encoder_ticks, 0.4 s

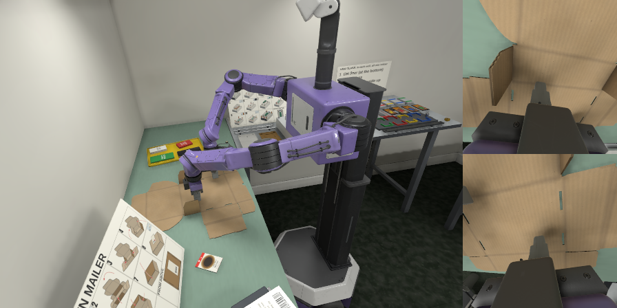R joints 103 32 54 97 -59 -63 68, 498 -113 842, -1 14 -99, 9 -99 -14, 0. L joints 89 9 67 59 -53 -74 72, 595 20 833, 2 -13 -99, 9 -99 13, 0. Torso joints 753. Base. Camera 554 898 1555, -12 -85 -51, -98 18 -7
3223,2408,2662,3155,1380,1331,2826,0,3060,2151,2806,2724,1447,1202,2873,0,753,0,0,2048

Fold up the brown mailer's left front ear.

3253,2456,2597,3337,1244,1407,2952,0,3176,2358,2711,3144,1326,1263,3057,0,754,0,0,2048
